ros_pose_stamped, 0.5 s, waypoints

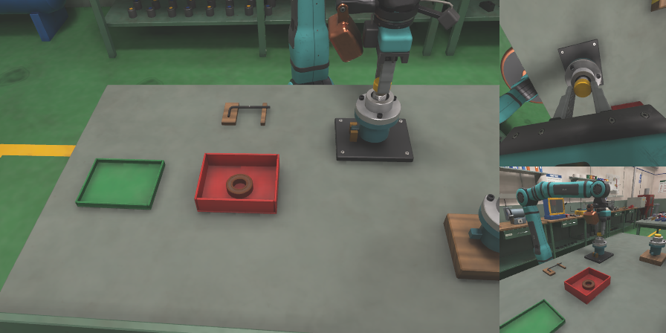R 475 151 157, 0 0 -100, 100 7 0, 31. Camera 1178 55 662, -67 -16 -73, -16 98 -7
pose: {position: {x: 0.4751, y: 0.1505, z: 0.1567}, orientation: {x: -0.681, y: -0.732, z: 0.000, w: 0.000}}
gripper: {position: 0.0308}

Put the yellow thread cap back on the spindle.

pose: {position: {x: 0.4761, y: 0.1496, z: 0.1375}, orientation: {x: -0.681, y: -0.732, z: -0.001, w: 0.000}}
gripper: {position: 0.0002}
